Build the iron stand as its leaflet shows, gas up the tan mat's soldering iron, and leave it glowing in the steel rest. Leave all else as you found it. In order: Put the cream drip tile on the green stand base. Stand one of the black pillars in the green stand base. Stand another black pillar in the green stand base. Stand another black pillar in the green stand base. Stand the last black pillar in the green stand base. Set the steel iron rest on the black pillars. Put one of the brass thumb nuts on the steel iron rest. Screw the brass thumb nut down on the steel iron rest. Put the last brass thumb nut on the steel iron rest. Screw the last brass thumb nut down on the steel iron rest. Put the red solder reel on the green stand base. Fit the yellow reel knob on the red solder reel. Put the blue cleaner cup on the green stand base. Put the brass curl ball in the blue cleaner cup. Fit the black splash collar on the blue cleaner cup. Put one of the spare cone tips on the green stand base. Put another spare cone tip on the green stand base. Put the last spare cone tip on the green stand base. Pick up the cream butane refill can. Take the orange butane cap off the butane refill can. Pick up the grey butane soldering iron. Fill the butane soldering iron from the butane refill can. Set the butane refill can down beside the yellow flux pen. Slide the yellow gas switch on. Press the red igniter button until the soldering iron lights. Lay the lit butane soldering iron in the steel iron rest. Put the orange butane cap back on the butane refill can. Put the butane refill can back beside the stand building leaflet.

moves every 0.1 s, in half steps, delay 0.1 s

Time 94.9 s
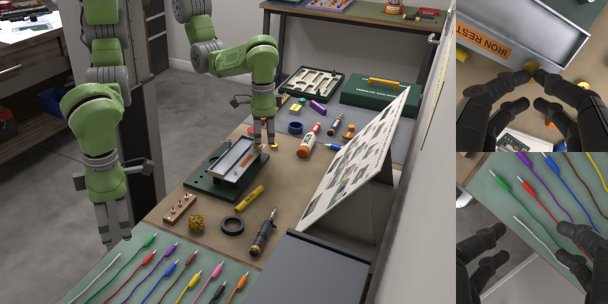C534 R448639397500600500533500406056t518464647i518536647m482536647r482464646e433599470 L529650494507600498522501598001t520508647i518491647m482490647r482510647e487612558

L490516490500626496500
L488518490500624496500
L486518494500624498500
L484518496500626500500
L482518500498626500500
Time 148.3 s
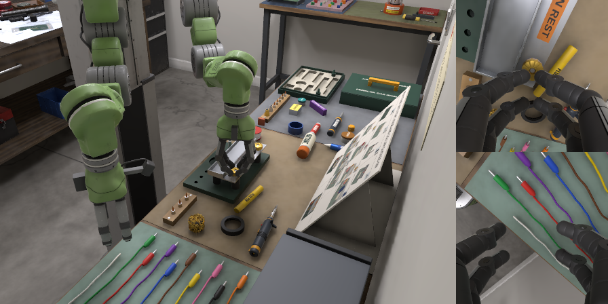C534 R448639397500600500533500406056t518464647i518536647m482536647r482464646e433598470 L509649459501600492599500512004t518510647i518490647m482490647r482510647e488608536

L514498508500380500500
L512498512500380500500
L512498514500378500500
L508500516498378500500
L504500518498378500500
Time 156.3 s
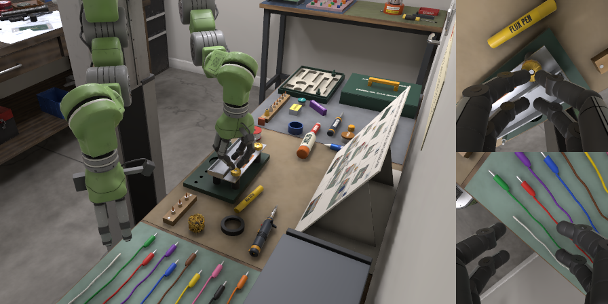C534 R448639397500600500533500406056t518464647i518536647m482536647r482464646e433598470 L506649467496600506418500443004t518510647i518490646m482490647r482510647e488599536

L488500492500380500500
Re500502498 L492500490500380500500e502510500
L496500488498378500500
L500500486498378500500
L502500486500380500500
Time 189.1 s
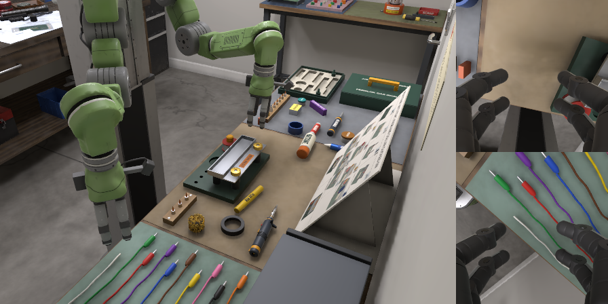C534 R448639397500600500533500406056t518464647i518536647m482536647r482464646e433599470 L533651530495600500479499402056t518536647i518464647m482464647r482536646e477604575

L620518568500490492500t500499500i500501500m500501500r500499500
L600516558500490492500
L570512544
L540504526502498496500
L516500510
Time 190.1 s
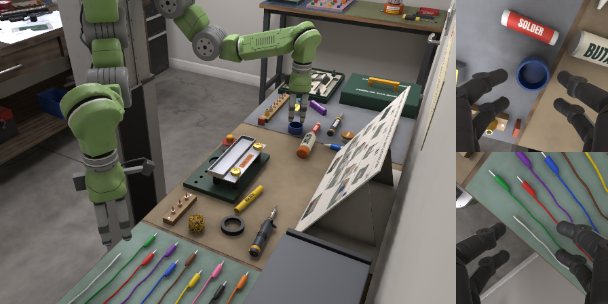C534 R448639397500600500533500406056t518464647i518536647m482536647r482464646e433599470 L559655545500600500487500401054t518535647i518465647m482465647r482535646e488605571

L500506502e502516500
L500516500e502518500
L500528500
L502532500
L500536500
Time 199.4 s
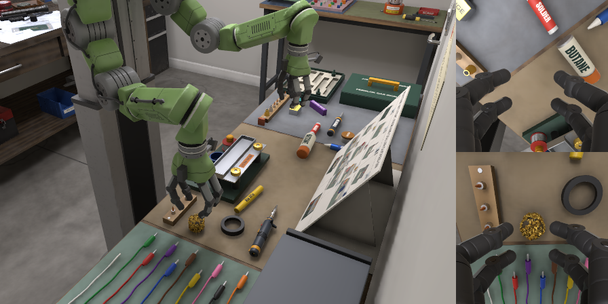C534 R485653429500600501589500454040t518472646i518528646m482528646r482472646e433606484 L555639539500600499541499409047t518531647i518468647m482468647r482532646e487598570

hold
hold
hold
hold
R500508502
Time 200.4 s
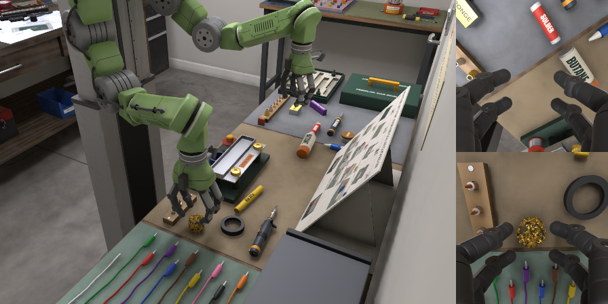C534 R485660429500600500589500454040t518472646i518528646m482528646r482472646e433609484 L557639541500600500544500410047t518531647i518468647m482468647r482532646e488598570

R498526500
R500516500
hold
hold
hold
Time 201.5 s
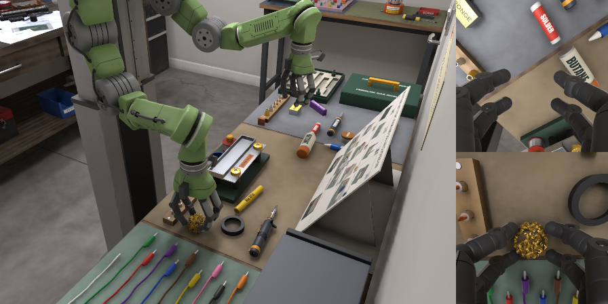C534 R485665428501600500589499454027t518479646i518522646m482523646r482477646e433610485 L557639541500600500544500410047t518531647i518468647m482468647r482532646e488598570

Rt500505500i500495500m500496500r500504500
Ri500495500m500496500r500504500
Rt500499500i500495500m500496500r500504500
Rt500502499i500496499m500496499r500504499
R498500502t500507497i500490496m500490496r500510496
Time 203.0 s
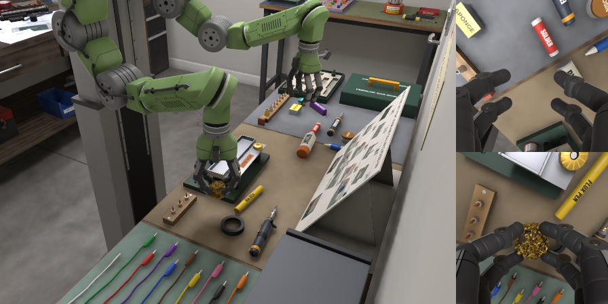C534 R498647448500600499599500511015t519484646i518516646m482517646r482482646e433603486 L562639543500600500548500412047t518531647i518468647m482468647r482532646e493597569

R494464632502426500500i500486494m500486495r500515494
R492478634502422500500
R490492636502418500500
R488508626502420500500
R490524610504430502500
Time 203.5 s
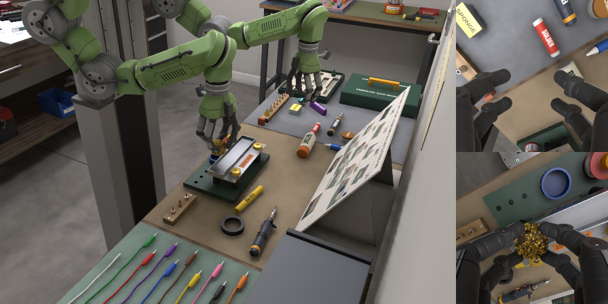C534 R497641479501600499573500568014t519485646i518515646m482517646r482482646e424600489 L562639544500600500548500412047t518531647i518468647m482468647r482532646e493597569

R492540582504446502500
R494550548502468500500
R494548522502486500500
R496536508
R498522502502498498500t499507497i501489495m501489496r501513495
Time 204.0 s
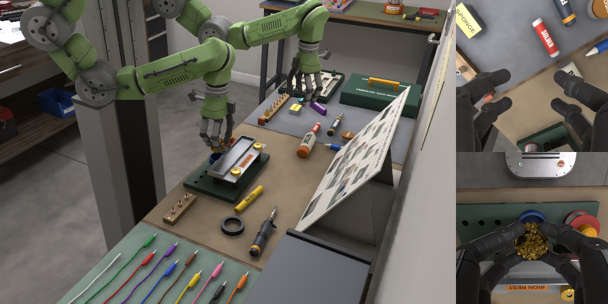C534 R495652494500600500546500589014t519485646i518515646m482517646r482482646e420604487 L562639544500600500548500412047t518531647i518468647m482468647r482532646e493597569

Rt499505498i501491497m501492497r501510497
Ri501491497
Ri501491497m501491497
Rm501491497r501510496
hold
hold
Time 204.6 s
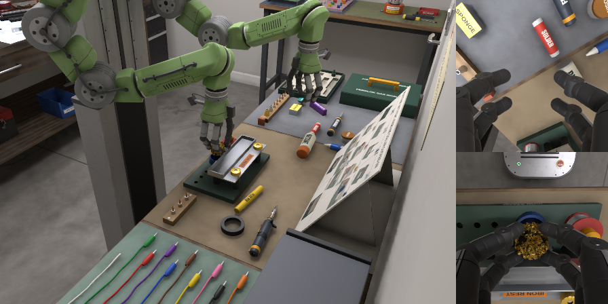C534 R496654494501600500546499589015t519485646i518516646m482517646r482482646e420605487 L562639544500600500548500412047t518531647i518468647m482468647r482532646e493597569

R496500498 L496498498
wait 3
R498500502
hold
R498502500500502500500
R498506500
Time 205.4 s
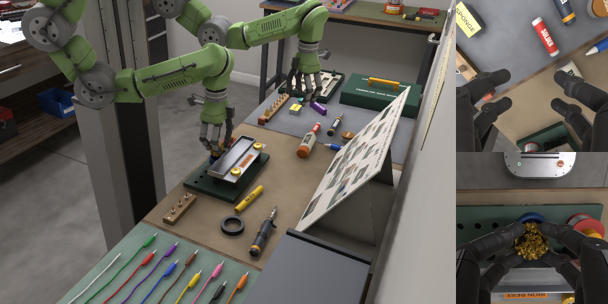C534 R495654494501600500546499589015t519485646i518516646m482517646r482482646e419605487 L562639543500600500548500412047t518531647i518468647m482468647r482532646e493597569

R498510500
R498512502
R498518500
R498522500
R498520500500500500500
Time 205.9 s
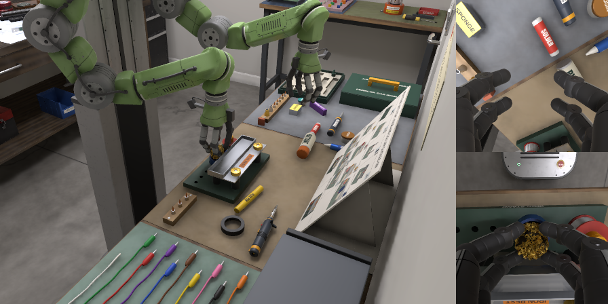C534 R495658494500600500546500589015t519485646i518516646m482517646r482482646e419607487 L562639543500600500548500412047t518531647i518468647m482468647r482532646e493597569

R498516502
R498510500
hold
Rt499506498i501490496m501490497r501511496
Rt499507498i501488496m501488496r501513496
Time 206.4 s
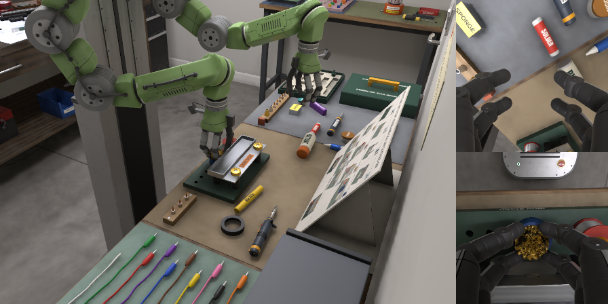C534 R495661494500600500546500589015t519485646i518516646m482517646r482482646e419607487 L562639543500600500548500412047t518531647i518468647m482468647r482532646e493597569

Rt499506498i501490497m501491497r501510497
Rt500502499i500497499m500497499r500503499
R498500500t500499500i500501500m500501500r500499500
Rt500498500i500502500m500501500r500498500
Rt500498500i500502500m500502500r500498500
Rt500498500i500503500m500503500r500498500
Rt500494500i500507500m500507500r500494500
Rt500486500i500515500m500514500r500486500
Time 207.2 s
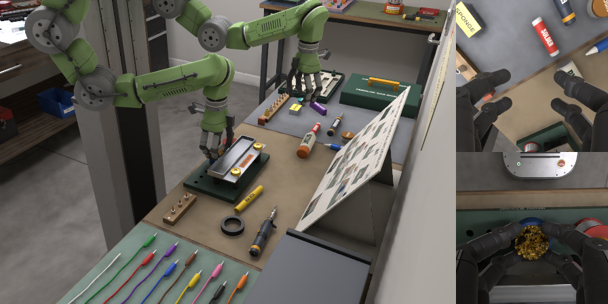C534 R495661494500600500546500589023t519480646i518519646m482521646r482479646e419607487 L562639543500600500548500412047t518531647i518468647m482468647r482532646e493597569

Rt500483500i500522500m500521500r500478500
Rt500485500i500520500m500521500r500482500
Ri500510500m500510500r500492500
Ri500502501m500501501r500499501
hold
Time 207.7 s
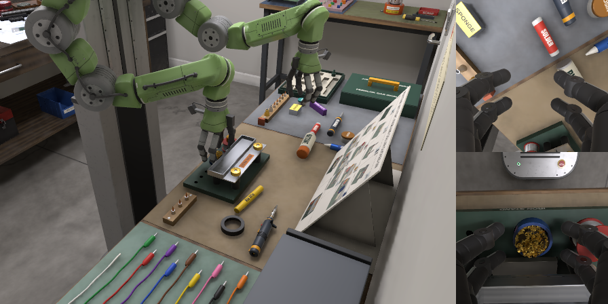C534 R495661494500600500546500589063t519461646i518541646m482542646r482460646e419607487 L562639543500600500548500412047t518531647i518468647m482468647r482532646e493597569

hold
Rm500499500
R498494500
R498486500
R498468500
R498452496500502500500
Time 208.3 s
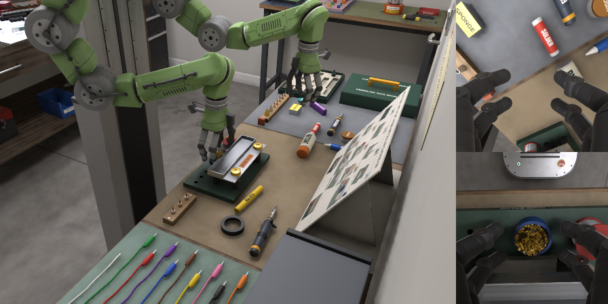C534 R495659494500600500546499589062t519461646i518539647m482539647r482461647e419607487 L562639543500600500548500412047t518531647i518468647m482468647r482532646e493597569

R502442478500508500500
R508442452500516500500
R514458416500526502500
R520476386500534502500
R522492368498540500500
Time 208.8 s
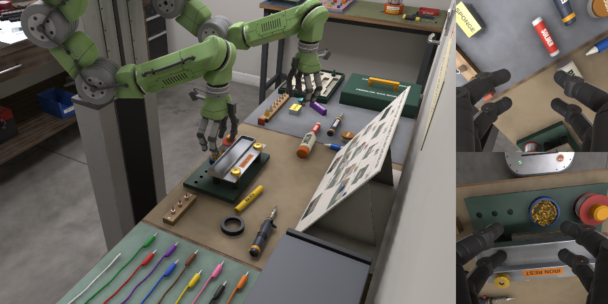C534 R497647484500600501556499583062t519461646i518539647m482540647r482461647e422602489 L562639543500600500548500412047t518531647i518468647m482468647r482532646e493597569

R524502362498544500500
R522516364498544500500
R522528368496542500500
R520542376496538500500
R518548388498534500500
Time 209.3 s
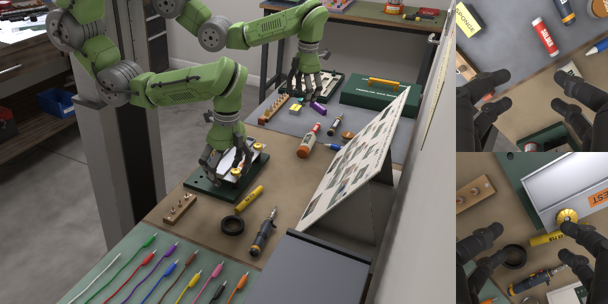C534 R504650446500600501584500554062t519461646i518539647m482540647r482461647e440604482 L562639543500600500548500412047t518531647i518468647m482468647r482532646e492597569

R514542416498526500500e536508464
R508528446496518500500e522502476
R504514474496510498500
hold
hold
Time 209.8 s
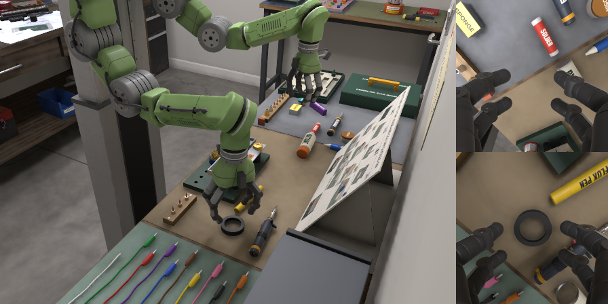C534 R507658429500600500593500538062t519461646i518539647m482540647r482461647e446605476 L562639543500600500548500412047t518531647i518468647m482468647r482532646e492597569

hold
hold
hold
hold
R500500502
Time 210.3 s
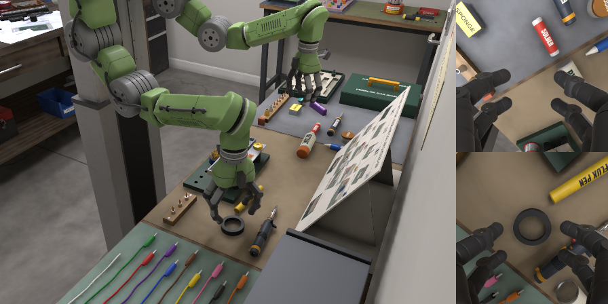C534 R507658430500600500593500538062t519461646i518539647m482540647r482461647e446606476 L562639543500600500548500412047t518531647i518468647m482468647r482532646e492597569

hold
hold
hold
R498506500
R498516500
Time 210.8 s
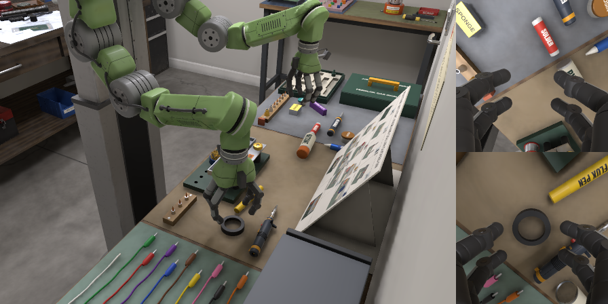C534 R507658430500600500592500538062t519461646i518539647m482540647r482461647e446606476 L562639543500600500548500412047t518531647i518468647m482468647r482532646e492597569

R498528500
R498534502
R498536502
R498532502500500500500
R498524500
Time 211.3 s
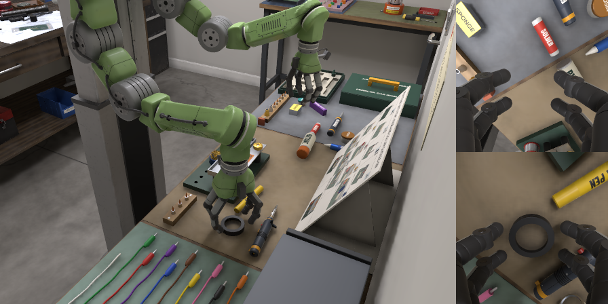C534 R507667430500600500592500538062t519461646i518539647m482540647r482461647e445608476 L562639543500600500548500412047t518531647i518468647m482468647r482532646e492597569

R498516500
hold
hold
Rt500503501i500497500m500497500r500503500
Rt500505501i500495500m500495500r500505500
hold
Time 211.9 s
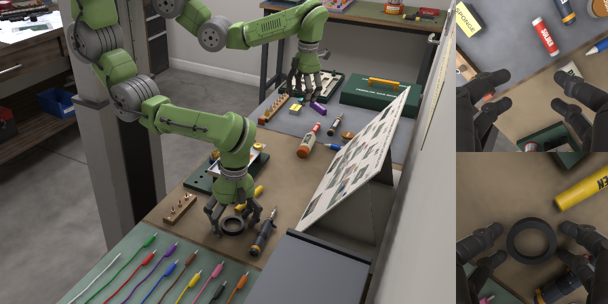C534 R507669430500600500592500538061t519463647i518539647m482538647r482461647e445609476 L562639543500600500548500412047t518531647i518468647m482468647r482532646e492597569

Rt500505500i500495500m500495500r500505500
Rt500506500i500495500m500495500r500505500
Rt500506500i500495500m500495500r500505500
Rt500506500i500495500m500495500r500505500
Rt500501500i500495500m500499500r500505500
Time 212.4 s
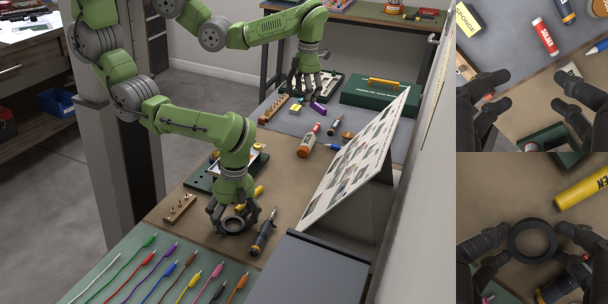C534 R507669430500600500592500538048t519471647i518535647m482532647r482467647e445609476 L562639543500600500548500412047t518531647i518468647m482468647r482532646e492597569

Ri500494500r500506500
Ri500494500r500506500
Ri500498500r500501500
Rt499513496i500484496m500484496r500516495
Rt499524492i500469489m500468489r500531488
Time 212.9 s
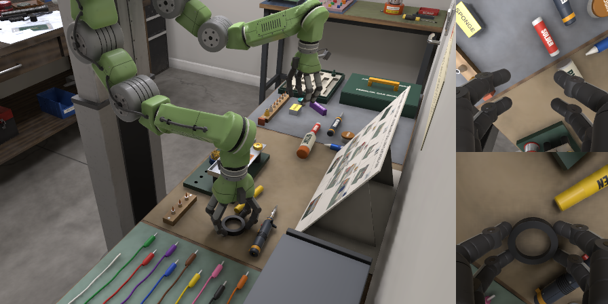C534 R507669430500600500593500538045t519471647i518532647m482532647r482471647e445609476 L562639543500600500548500412047t518531647i518468647m482468647r482532646e492597569

Rt500530487i500458481m500458481r500541480
R498498502t500528488m500459482r500539482
R498488502i500460482
R498474504500498500500m500461483
R496454516500494500500
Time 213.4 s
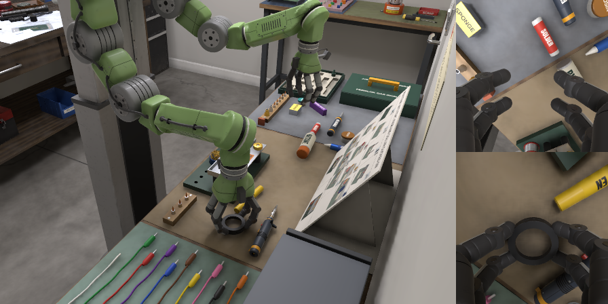C534 R507667430500600500592500539038t520475646i518529646m482529646r482474646e445608476 L562639543500600500548500412047t518531647i518468647m482468647r482532646e492597569

R492438532500490500500
R488426558500482500500
R484426582502476500500
R482434602502470502500
R480446612500464502500
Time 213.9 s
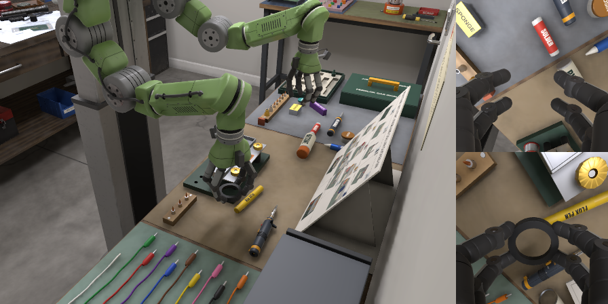C534 R504651443500600500586500551038t520475646i518529646m482529646r482474646e440605481 L562639543500600500548500412047t518531647i518468647m482468647r482532646e492597569

R478466620500462502500
R476482626502462500500
R476496628504460500500
R476504626502460502500e454496504
R476514614502464502500e464498496
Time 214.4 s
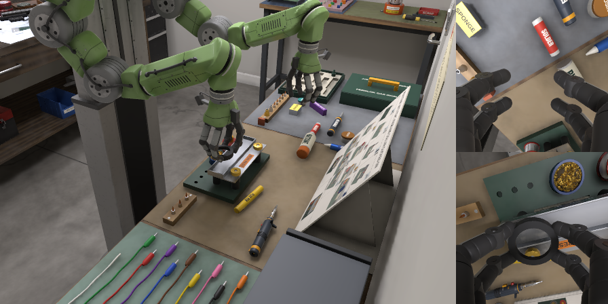C534 R498645478500600499561501579038t520475646i518529646m482529646r482474646e425602489 L562639543500600500548500412047t518531647i518468647m482468647r482532646e493597569

R480522598502470500500
R486534568502480500500
R490540540502488500500
R494536518
R498526506502498500500
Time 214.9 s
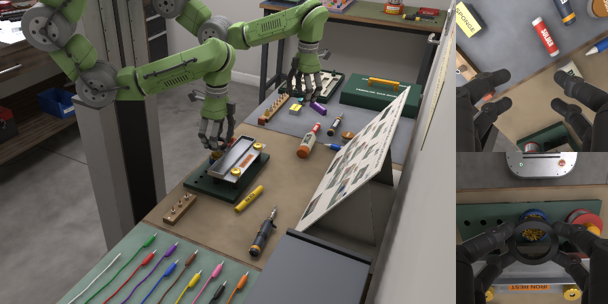C534 R495653494500600499547501588038t520475646i518529646m482529646r482474646e420605487 L562639543500600500548500412047t518531647i518468647m482468647r482532646e493597569

R498514500
R498504500
hold
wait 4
R496498500
hold
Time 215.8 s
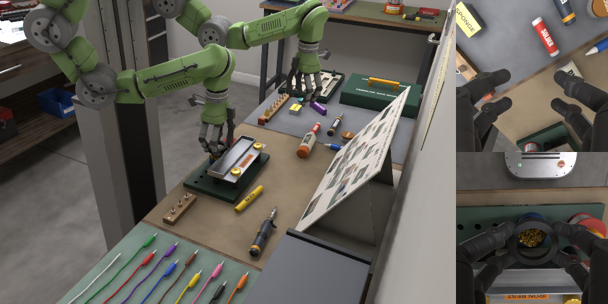C534 R495655494499600500547500588038t520475646i518529646m482529646r482474646e420606487 L562639543500600500548500412047t518531647i518468647m482468647r482532646e493597569

hold
hold
R500504500
R500512500500500498500
R498518498t498526490i501460482m501461483r501538483
R498522498500500498500i501460482m501461483r501538483
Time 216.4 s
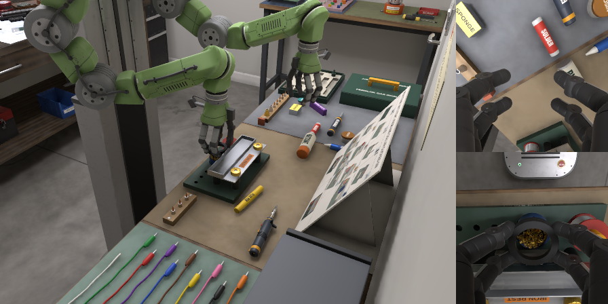C534 R495656494500600500547500588038t520475646i518529646m482529646r482474646e420606487 L562639543500600500548500412047t518531647i518468647m482468647r482532646e493597569

R498522500500500498500i501460482m501461483r501538483
R498520500i501460482m501461483r501538482
R498516500i501460482m501461483r501538482
R498514500i501460482m501461483r501538482
Ri501460482m501461483r501538483
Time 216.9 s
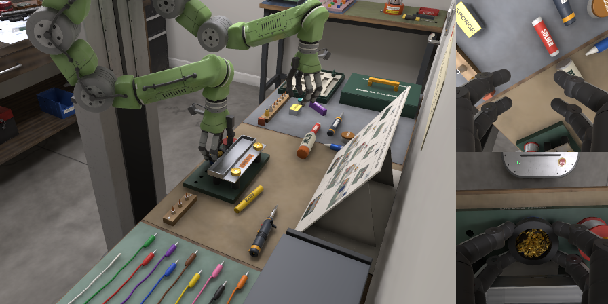C534 R496662493501600500547500588039t519475646i518529646m482529646r482474646e419608487 L562639543500600500548500412047t518531647i518468647m482468647r482532646e493597569

Ri501460482m501461482r501538482
Ri501460482m501461482r501538482
Ri501460482m501461482r501538482
R498502500t499531486i501455477m501455477r501543477
R498508500t499537481i501448469m501448469r501550469
R498516500t498537480i501447468m501447468r501551468
R496526500t498538480i501447468m501448469r501551468
R496536500i500448469
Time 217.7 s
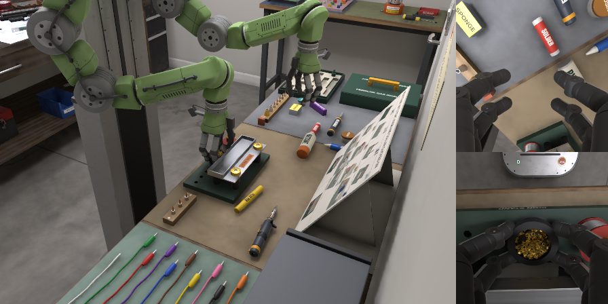C534 R496662493501600500547500588037t520475645i518528645m482528645r482474645e419608487 L562639543500600500548500412047t518531647i518468647m482468647r482532646e493597569

R496536500
R496536498
R496530498
R496522498
R496512498
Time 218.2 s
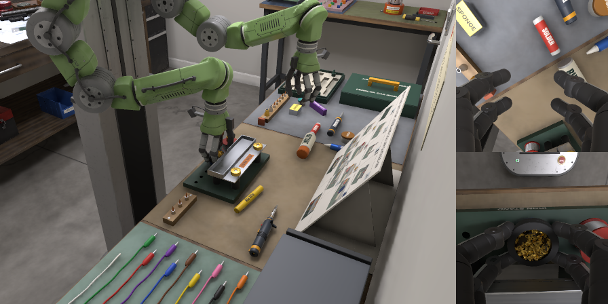C534 R496663493502600500547499588038t520475645i518528645m482528645r482474645e419609487 L561639543500600500548500412047t518531647i518468647m482468647r482532646e493597569

R496504500
R496502500
hold
hold
Rt499530487i500458480m500458481r500542479
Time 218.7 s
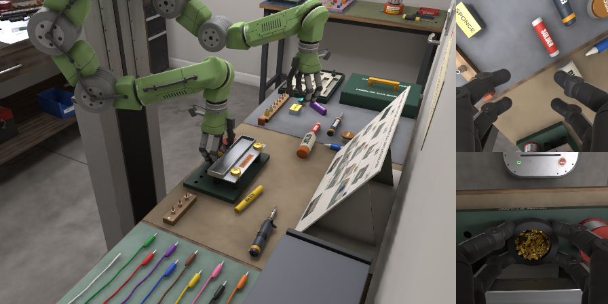C534 R496662493501600500547500588037t520475645i518528645m482528645r482474645e419609487 L562639543500600500548500412047t518531647i518468647m482468647r482532646e493597569

Rt500511497i500484496m500484496r500516496
Rt500499500i500500501m500500501r500500501
Ri500501500m500501500r500499500
Rt499498500m500501500
Rt499498500i500501499m500501499r500499499
Rt499494501i500504500m500504500r500494500
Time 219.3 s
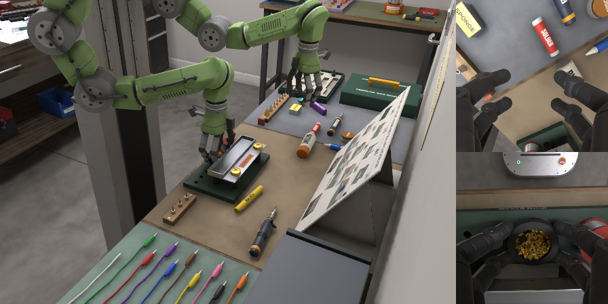C534 R496663493501600500547500588043t520472645i518532646m482532646r482472646e419609487 L562639543500600500548500412047t518531647i518468647m482468647r482532646e493597569

R498502500t499492501i500506500m500505500r500492500
Rt499493501i500506501m500506501r500492500
Ri500502500m500503501r500496500
Rt500499500i500499500m500500501r500499500
hold
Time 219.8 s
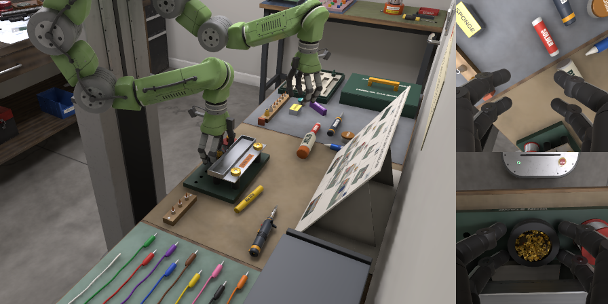C534 R496663493501600500547500588057t519464646i518537646m482537647r482463646e419609487 L562639543500600500548500412047t518531647i518468647m482468647r482532646e493597569

R498498500
R498496500m500499500
R498492500
R498478500
R498462500
R498444500
